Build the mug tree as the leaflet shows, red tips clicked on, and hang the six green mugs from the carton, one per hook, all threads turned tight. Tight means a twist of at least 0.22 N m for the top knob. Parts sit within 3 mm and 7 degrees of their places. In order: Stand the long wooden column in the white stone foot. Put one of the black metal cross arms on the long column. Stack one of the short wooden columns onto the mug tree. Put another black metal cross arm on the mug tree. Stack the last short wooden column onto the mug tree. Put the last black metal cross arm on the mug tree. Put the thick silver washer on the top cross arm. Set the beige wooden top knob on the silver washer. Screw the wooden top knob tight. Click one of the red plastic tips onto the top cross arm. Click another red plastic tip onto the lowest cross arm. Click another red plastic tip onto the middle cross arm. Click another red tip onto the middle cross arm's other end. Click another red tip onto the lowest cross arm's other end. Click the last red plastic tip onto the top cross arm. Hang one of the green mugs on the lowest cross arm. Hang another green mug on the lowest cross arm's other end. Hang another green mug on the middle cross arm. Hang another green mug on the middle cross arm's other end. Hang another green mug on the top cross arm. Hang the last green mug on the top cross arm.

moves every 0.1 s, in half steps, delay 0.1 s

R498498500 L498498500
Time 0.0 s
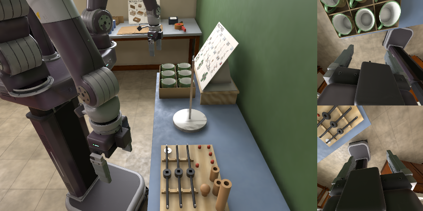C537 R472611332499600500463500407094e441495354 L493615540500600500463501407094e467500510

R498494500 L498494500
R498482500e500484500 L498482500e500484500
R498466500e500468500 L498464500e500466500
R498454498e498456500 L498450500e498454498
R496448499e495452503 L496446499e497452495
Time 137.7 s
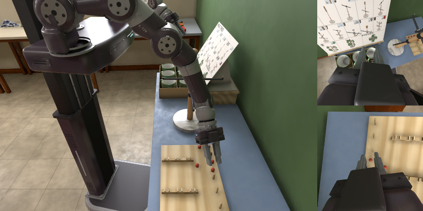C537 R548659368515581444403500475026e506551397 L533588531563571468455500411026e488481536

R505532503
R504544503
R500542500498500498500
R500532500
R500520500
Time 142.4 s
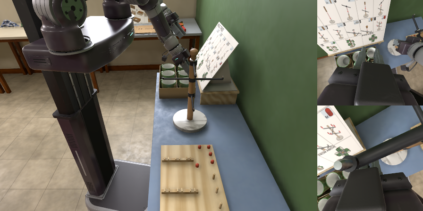C537 R540624479556581481468500405012e481524453 L533588531563571468455500411026e487481535

R494516499
R496516499
R496514497
R496516497
hold
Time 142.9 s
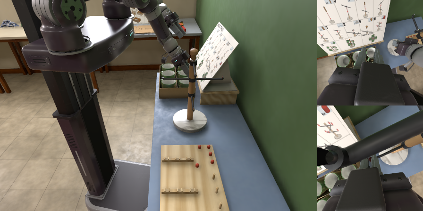C537 R539626479557580481468500405012e481526453 L533588530563571468455500411026e488481535

R496514497
hold
R497514495
hold
hold
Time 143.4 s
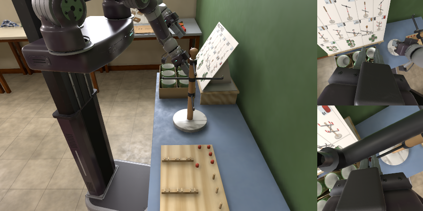C537 R539626480557580481468500405012e481527454 L533588530563571468455500411026e488481535

hold
R497514495
hold
R495514495
hold
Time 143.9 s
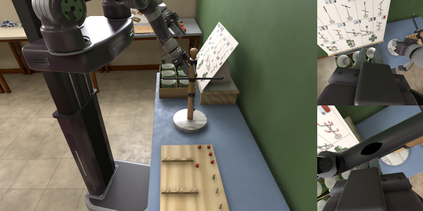C537 R540626480557580481468500405012e481527454 L533588530563571468455500411026e488481535

hold
hold
hold
R495506495501500504500
R495500495
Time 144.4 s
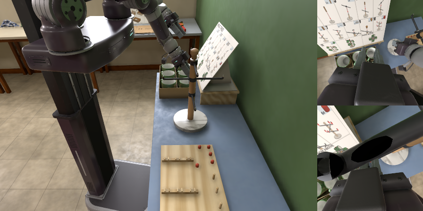C537 R540627479557580481468500405012e481527454 L533588530563571468455500411026e488481535

R495498495501500504500
hold
hold
R497500493
hold
hold
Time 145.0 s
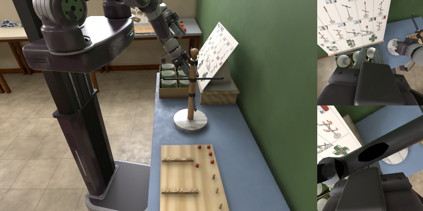C537 R539626479555582482469501405012e481525453 L533588531563571468455500411026e487480535

R497502493
R497508493
R497514493
R498514491
R498514491
hold
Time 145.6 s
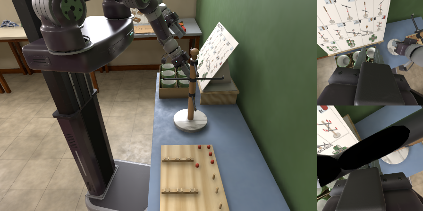C537 R539627479555581482469501405012e481527453 L533588530563571468455500411026e488480535

R498514491
hold
R498516491
hold
hold
R498514491
hold
R498516491
hold
hold
R498514491
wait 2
R498516491
R498518491498500502500
hold
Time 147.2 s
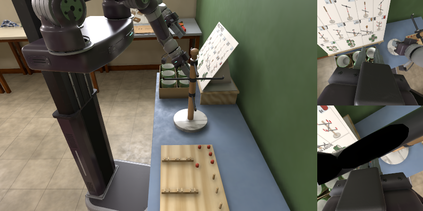C537 R539627479556581482468501405012e481527453 L533588531563571468455500411026e488481535

R498520491
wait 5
R498522491
hold
hold
R498516491
R496510491499500506500
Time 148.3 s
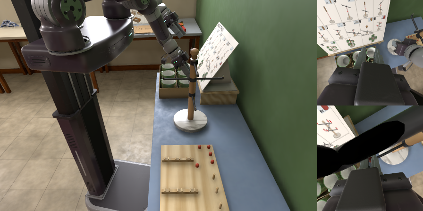C537 R539627480556580481468500405012e481528454 L533588530563571468455500411026e488481535

R495504493
R495500493
R495490493
R495482493
R497480493500500500500
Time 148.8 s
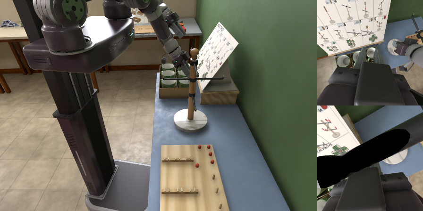C537 R539627479554582481469499405012e481526453 L533589531563571468455500411026e487480535

hold
hold
hold
hold
hold
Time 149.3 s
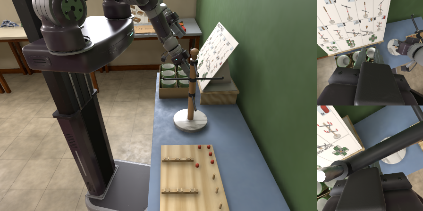C537 R539625479554582481469499405012e481524453 L533588530563571468455500411026e487480535

R498502500
R498506502
R497510504
R498512502
R498512500
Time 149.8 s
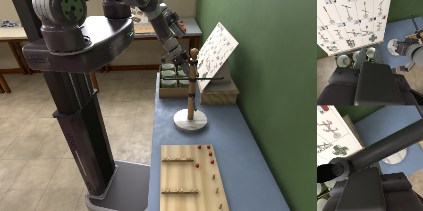C537 R539626479554582481468499405012e481526453 L533588530563571468455500411026e487480535

R496514499
R496516499
hold
hold
hold
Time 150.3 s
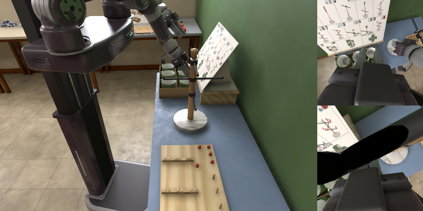C537 R539627480555581481468499405012e481528454 L533588530563571468455500411026e488481535

R497514495
hold
hold
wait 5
R497506495501500504500
R497500495501500506500
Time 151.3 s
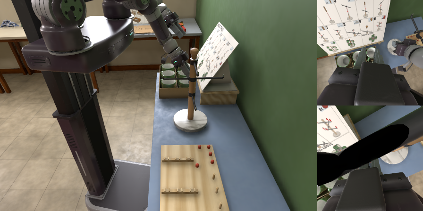C537 R539627480555581481469499405012e481528454 L533588530563571468455500411026e488481535

R497500495
R499500494
hold
hold
hold
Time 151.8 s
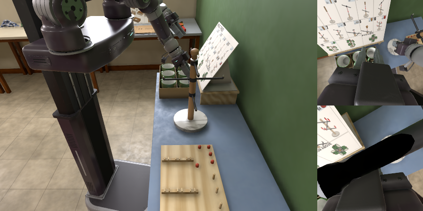C537 R539627479553583481469499405012e481526453 L533588531563571468455500411026e487481535

hold
R499502494
R502508492
R502514492
R502516492
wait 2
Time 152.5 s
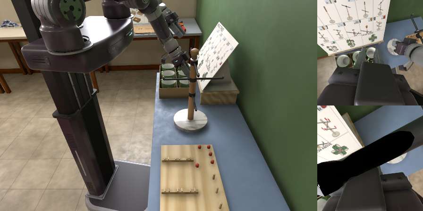C537 R539627479554582481469499405012e481527453 L532588530563571468455500411026e488481535

hold
hold
hold
hold
R502514492
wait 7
R500506492
R500500492500500500500
R500498492
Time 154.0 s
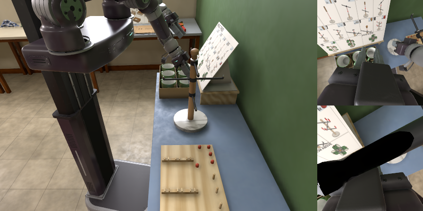C537 R539627479554582482469499405012e481527453 L533588531563571468455500411026e488481535

R500498490
R502498490
hold
hold
hold
R498502491
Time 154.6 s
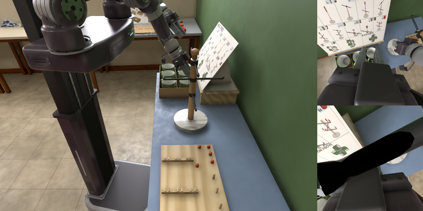C537 R539627479554582482469500405012e481526453 L533588531563571468455500411026e487480535

R498508489
R498512489
R498516489
R499518487
hold
hold
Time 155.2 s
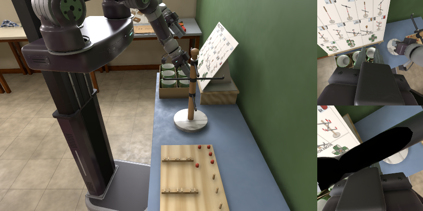C537 R539627479555582482469500405012e481527453 L533588530563571468455500411026e488481535

R499516487
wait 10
R496508489497500504500
R496502489495500503500
R496500489
R497500487
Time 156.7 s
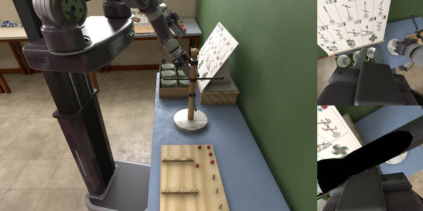C537 R539627479554582481469499405012e481527453 L533589531563571468455500411026e487481535

R497500487498502502500
hold
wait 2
R497504487
R495510487
R495514485
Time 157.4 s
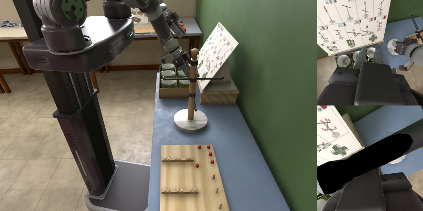C537 R539627479554582481469499405012e481526453 L533588531563571468455500411026e487480535

R495520485
hold
hold
R495518485
hold
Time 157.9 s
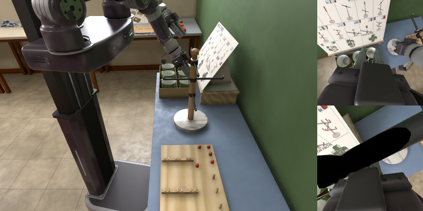C537 R539627479555582481469499405012e481527453 L533588530563571468455500411026e488481535

hold
hold
hold
R495516485
hold
R495518485
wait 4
R495512487
R494508489
R494504489
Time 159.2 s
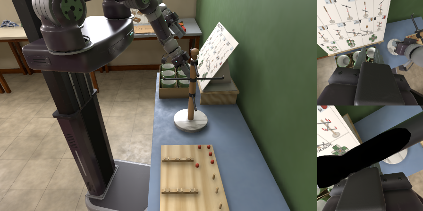C537 R539627479555582481469499405012e481527453 L533588531563571468455500411026e488481535

R494498489
R494488489
R494480489
R498482491
hold
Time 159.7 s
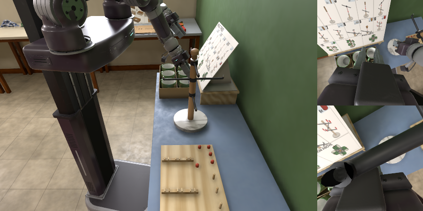C537 R539625479553582480469498405012e481524453 L533588531563571468455500411026e487480535

hold
hold
hold
hold
R496500499
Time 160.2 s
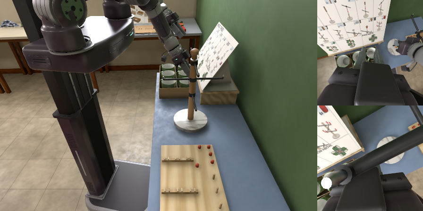C537 R539625478553582480468497405012e481524453 L533588531563571468455500411026e487481535

R495504505
R496508507
R497512505
R498512500
R496514497
